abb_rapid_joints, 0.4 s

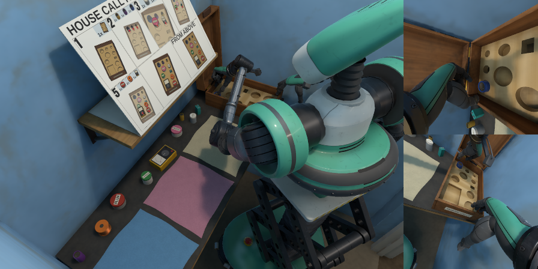R joints 0 32 -4 144 31 -89 12, 379 -181 114, -1 0 -100, 94 34 -1, 96, tips 15 -12 123, 21 106 124, 4 106 125, -13 107 122, -28 104 102. L joints 49 1 -41 81 -10 -89 17, 606 53 93, 6 44 -89, -98 18 3, 25, tips 15 -19 124, 15 -74 126, 6 -44 68, -10 -41 59, -22 -40 53. Torso joints 234. Base. Camera -273 527 912, 60 -26 -76, -42 -91 -3
T_ROB_R: MoveAbsJ [-0.4,32.5,-4.0,143.7,30.6,-88.8,11.9], vmax, fine, tool0;
T_ROB_R: g_MoveTo 96.0;
T_ROB_R: Set_thumb [15.0,-12.1,123.1];
T_ROB_R: Set_index [21.1,105.7,124.2];
T_ROB_R: Set_middle [3.9,106.3,125.3];
T_ROB_R: Set_ring [-12.5,106.7,121.6];
T_ROB_R: Set_little [-28.1,104.4,102.2];
T_ROB_L: MoveAbsJ [48.6,1.0,-41.0,80.8,-10.1,-89.2,16.8], vmax, fine, tool0;
T_ROB_L: g_MoveTo 25.0;
T_ROB_L: Set_thumb [14.9,-18.9,124.1];
T_ROB_L: Set_index [15.3,-74.4,125.6];
T_ROB_L: Set_middle [6.4,-43.5,68.0];
T_ROB_L: Set_ring [-10.1,-41.4,59.1];
T_ROB_L: Set_little [-22.0,-40.5,53.1];
Set_torso [234.2];
Set_base [0.0,0.0,0.0];

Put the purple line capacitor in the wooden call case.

T_ROB_R: MoveAbsJ [-0.3,32.5,-3.9,143.7,30.7,-88.8,11.8], vmax, fine, tool0;
T_ROB_R: Set_thumb [14.9,-12.0,123.1];
T_ROB_L: MoveAbsJ [42.0,13.4,-41.0,104.3,-6.3,-100.4,17.3], vmax, fine, tool0;
T_ROB_L: g_MoveTo 24.9;
T_ROB_L: Set_thumb [15.0,-18.3,124.1];
T_ROB_L: Set_index [15.7,-74.7,126.0];
T_ROB_L: Set_middle [6.4,-43.9,73.8];
T_ROB_L: Set_ring [-10.1,-41.1,64.5];
T_ROB_L: Set_little [-21.7,-39.7,58.0];
Set_base [0.2,-0.1,0.0];
